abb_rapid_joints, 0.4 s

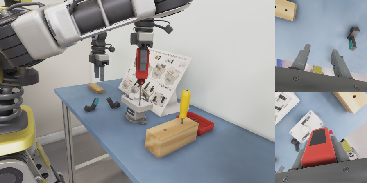R joints 114 32 -100 103 -70 88 -88, 412 -103 1103, 1 0 -100, -40 -92 0, 42. L joints 111 53 -118 125 94 -74 74, 356 200 981, 0 0 -100, 11 -99 0, 46. Torso joints 454. Base. Camera 46 -682 1256, 49 80 -35, 86 -50 6
T_ROB_R: MoveAbsJ [114.3,32.3,-100.3,103.3,-69.7,88.3,-87.7], vmax, fine, tool0;
T_ROB_R: g_MoveTo 41.9;
T_ROB_L: MoveAbsJ [110.8,53.0,-117.8,124.6,94.1,-74.1,74.3], vmax, fine, tool0;
T_ROB_L: g_MoveTo 46.3;
Set_torso [453.7];
Set_base [0.0,0.0,0.0];

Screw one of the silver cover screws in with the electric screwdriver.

T_ROB_R: MoveAbsJ [113.6,32.6,-100.8,103.7,-70.4,87.6,-87.8], vmax, fine, tool0;
T_ROB_R: g_MoveTo 31.8;
T_ROB_L: MoveAbsJ [110.7,52.8,-117.7,124.4,94.3,-74.2,74.2], vmax, fine, tool0;
